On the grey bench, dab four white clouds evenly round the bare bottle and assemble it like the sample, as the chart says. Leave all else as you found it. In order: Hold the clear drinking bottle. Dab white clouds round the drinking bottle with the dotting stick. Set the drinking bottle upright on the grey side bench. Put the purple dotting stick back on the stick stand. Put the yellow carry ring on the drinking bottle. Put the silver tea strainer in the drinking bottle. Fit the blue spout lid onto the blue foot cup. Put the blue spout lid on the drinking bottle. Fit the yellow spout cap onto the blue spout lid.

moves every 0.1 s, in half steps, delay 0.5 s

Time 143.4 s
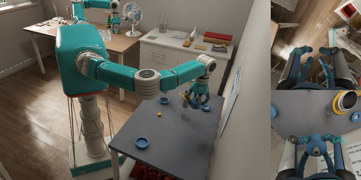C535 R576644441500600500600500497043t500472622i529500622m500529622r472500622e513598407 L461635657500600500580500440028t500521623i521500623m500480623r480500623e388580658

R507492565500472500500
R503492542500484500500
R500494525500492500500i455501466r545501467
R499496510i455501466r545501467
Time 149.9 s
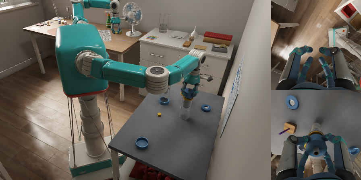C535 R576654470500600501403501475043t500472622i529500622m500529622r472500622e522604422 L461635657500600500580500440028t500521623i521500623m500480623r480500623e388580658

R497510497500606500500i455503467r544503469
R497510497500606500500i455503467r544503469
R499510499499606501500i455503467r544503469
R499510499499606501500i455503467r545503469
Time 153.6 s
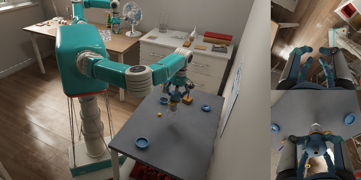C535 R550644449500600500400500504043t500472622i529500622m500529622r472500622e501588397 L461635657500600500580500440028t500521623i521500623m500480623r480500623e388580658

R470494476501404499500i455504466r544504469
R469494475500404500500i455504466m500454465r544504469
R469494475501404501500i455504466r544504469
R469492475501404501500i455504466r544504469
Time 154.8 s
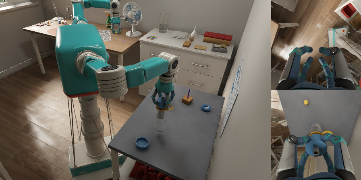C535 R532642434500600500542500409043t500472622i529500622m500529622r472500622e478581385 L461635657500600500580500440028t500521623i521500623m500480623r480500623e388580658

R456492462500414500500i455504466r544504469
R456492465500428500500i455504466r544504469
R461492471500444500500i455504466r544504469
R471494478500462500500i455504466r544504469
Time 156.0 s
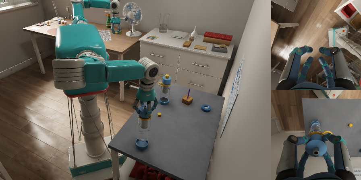C535 R512641417500600500595500530043t500472622i529500622m500529622r472500622e450574383 L461635657500600500580500440028t500521623i521500623m500480623r480500623e388580658

Ri455504466r544504469
R501498499501500501500t500530483i455504466r544504469
R507502493504500507500i455504466r544504469
R515508484509500514500i455504466r544504469
R525516477513500521500i455504466r544504469
R529518476514500522500i455504466r544504469e549526492
R520510483510500515500i455504466r544504469e534538488
R511502491506500508500i455504466r544504469e520538488
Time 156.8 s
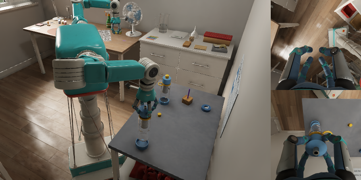C535 R512641417499600501595501530043t500472622i529500622m500529622r472500622e451574383 L461635657500600500580500440028t500521623i521500623m500480623r480500623e388580658

R507500493503500506500i455504466r544504469e515536490
R507500490503500506500i455504466r544504469e511536491
R508500491503500506500i455504466r544504469e513540493
R508504494503500506500i455504466r544504469e514542494
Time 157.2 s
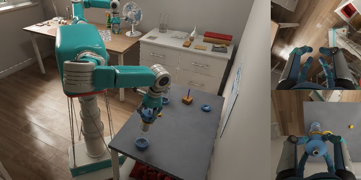C535 R517645413485598510595512530043t500472622i529500622m500529622r472500622e460579382 L461635657500600500580500440028t500521623i521500623m500480623r480500623e388580658

R506510497501500504500i455504466r544504469e514538497
R503514497501500504500i455504466r544504469e508536497
R501510499i455504466r544504469e504522499
R503504497i455504466r544504469e501516499
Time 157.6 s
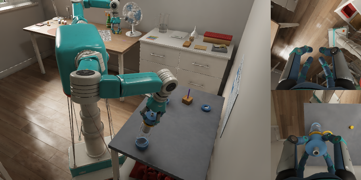C535 R519646411480597513594515531043t500472622i529500622m500529622r472500622e462587380 L461635657500600500580500440028t500521623i521500623m500480623r480500623e388580658

R508500494i455504466r544504469e504526499
R506496497499500496500i455504466r544504469e503530500
R493494507494500492500i455504466r544504469e487530496
R479494513491500486500i455504466r544505469e472526495
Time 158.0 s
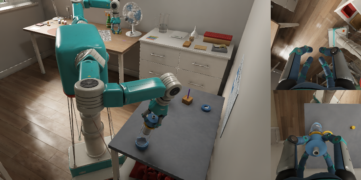C535 R520649410476596515593518531043t500472622i529500622m500529622r472500622e464594379 L461635657500600500580500440028t500521623i521500623m500480623r480500623e388580658

R476494516491500483500i455504466r544505469e466520495
R475498515490500485500i455504466r544505469e467518496
R476500516490500485500i455504466r544505469e467512496
R476500516490500485500i455504466r544505469e465510496
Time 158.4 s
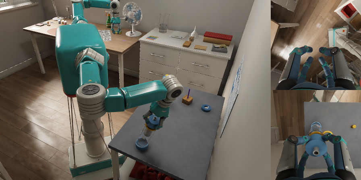C535 R521650410478597514594517531043t500472622i529500622m500529622r472500622e464600379 L461635657500600500580500439028t500521623i521500623m500480623r480500623e388580658

R473504516491500486500i455504466r544505469e466506498
R479504513493500487500i455504466r544505469e473498499
R489502506i455504466r544505469e484500499
Ri455504466r544505469e497498500
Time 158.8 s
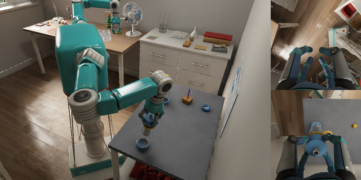C535 R516650413491599505595507530043t500472622i529500622m500529622r472500622e456604378 L461635657500600500580500440028t500521623i521500623m500480623r480500623e388580658

Ri455504466r544505469
Ri455504466r544505470
Ri455504466r544505470
R500504500i455504466r544505469
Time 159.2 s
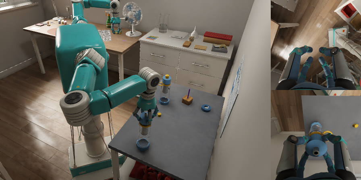C535 R512650416500600500596500530043t500472622i529500622m500529622r472500622e451605378 L461635657500600500580500440028t500521623i521500623m500480623r480500623e388580658

R500506500i455504466r544505469e499490499
R500510497i455504466r544505470e496488499
R500512497i455504466r544505470e497488503
R501514499i455504466r544505469e500488500
Ri455504467m500455466r544505470e500488500
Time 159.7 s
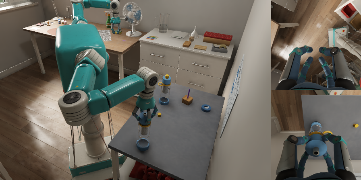C535 R512650416500600500596500529043t500472622i529500622m500529622r472500622e451604378 L461635657500600500580500440028t500521623i521500623m500480623r480500623e388580658

R503514497501510501500t500532481i456500468m500456469r545500467e496482499
R501516496501532501500e499468501
R501516499501558501500
R501516499501584501500
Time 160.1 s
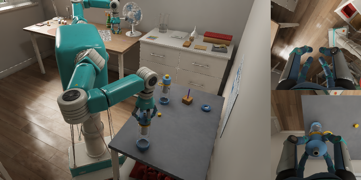C535 R512651416500600500596500530043t500472622i529500622m500529622r472500622e451601378 L460635657500600500580500440028t500521623i521500623m500480623r480500623e388580658

R503516497500600500500e500496500
R503516497500604500500e504500501
R503516497501606501500e504498501
R503516497501606501500e504498501
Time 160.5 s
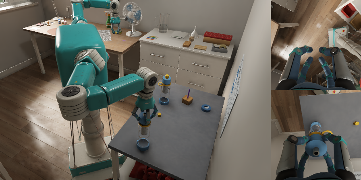C535 R511651416500600500600500508043t500472622i529500622m500529622r472500622e450596378 L460635657500600500580500440028t500521623i521500623m500480623r480500623e388580658

R501516496501606501500e501496501
R501516496500606500500e500500500
R503516494500606500500e500498500
R504516496501606501500e503498500
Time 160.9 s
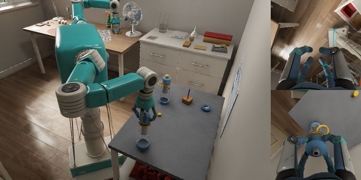C535 R512651416501600500584499446043t500472622i529500622m500529622r472500622e451596378 L460635657500600500580500439028t500521623i521500623m500480623r480500623e388580658

R503516497501606501500e504496501
R501516496500606503500e503498500
R501516496500606503500e503498500
R503514494500606500500e500498500
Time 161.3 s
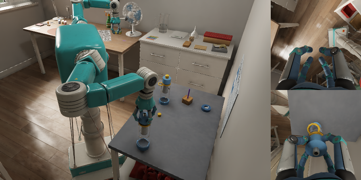C535 R512651416501600500523500403043t500472622i529500622m500529622r472500622e450595378 L460635657500600500580500440028t500521623i521500623m500480623r480500623e388580658

R503514494500606500500e501496501
R501516496500606503500e503496500
R501516496500606503500e501500499
R503514494499606501500e503498500
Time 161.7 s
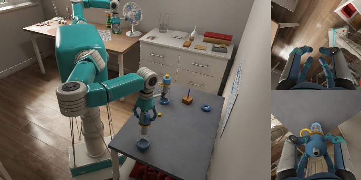C535 R512651416500600500449500414043t500472622i529500622m500529622r472500622e451595378 L460635657500600500580500440028t500521623i521500623m500480623r480500623e388580658

R503514494500606500500e500496500
R501514496500606500500e500496500
R501516496500606503500e501498499
R500514494500606503500e503500500
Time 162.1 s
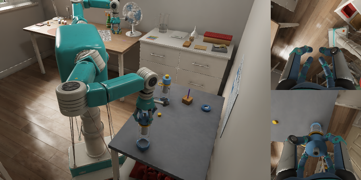C535 R512651416500600500404500473043t500472621i529500622m500529622r472500622e451595378 L460635657500600500580500440028t500521623i521500623m500480623r480500623e388580658

R501514496500606503500e503498500
R501514496500606500500e501494501
R499514496499606501500e500494500
R499514496500606503500e504498501
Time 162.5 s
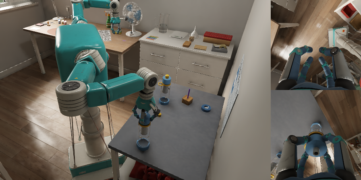C535 R512651416501600500412501548043t500472621i529500622m500529622r472500622e451594378 L460635657500600500580500440028t500521623i521500623m500480623r480500623e388580658

R501514496501608501500e500498500
R501514496501608501500e500498500
R500514497500598503500e501498499
R500514497500578503500e507498501
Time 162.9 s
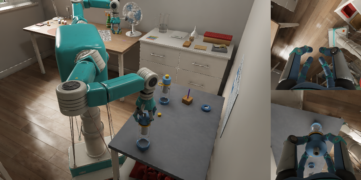C535 R512651416501600500479500598043t500472621i529500622m500529622r472500622e450594378 L460635657500600500580500440028t500521623i521500623m500480623r480500623e388580658

R501514496500554503500
R501514496501528501500
hold
hold
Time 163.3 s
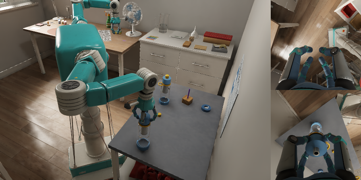C535 R512651416501600500545499589043t500472622i529500622m500529622r472500622e450594378 L460635657500600500580500440028t500521623i521500623m500480623r480500623e388580658

R501502496500500503500 L507498487499496499500t500503500i503500500m500496500r496500500
R501490499500498503500 L512498473496490499500t500512500i512500500m500488500r488500500
R503472503503492503500 L521498453490476499500t500520500i520500500m500480500r480500500
R502456513506484503500 L526502439483460497500t500524500i525500500m500475500r475500500
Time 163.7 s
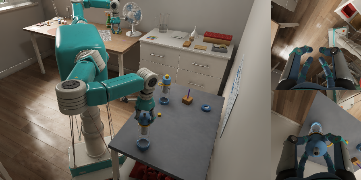C535 R512651416501600500571499570043t500472622i529500622m500529622r472500622e450593378 L460635657500600500580500440028t500521623i521500623m500480623r480500623e388580658

R503460534513466501500 L529504430477448498500t500523500i524500500m500476500r476500500
R506470554518448501500e530498501 L531502427472440500500i517500499
R509480562525430500500e537502502 L530502432469436503500m500491499r491500499
R509488565531418497500 L527502437468436505500
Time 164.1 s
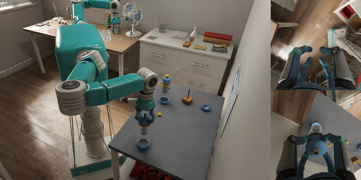C535 R512650416500600500570500571043t500472622i529500622m500529622r472500622e450593378 L463635653501600498583498444041t500528623i527500624m500473623r473500623e390582659

R507492562535414492500 L523502442468438508500
R505494558537414488500 L520502445466438512500m500499500
R506494554539414482500e524498504 L520504447463440515500
R506496551541416478500e520500503 L520504450463440518500
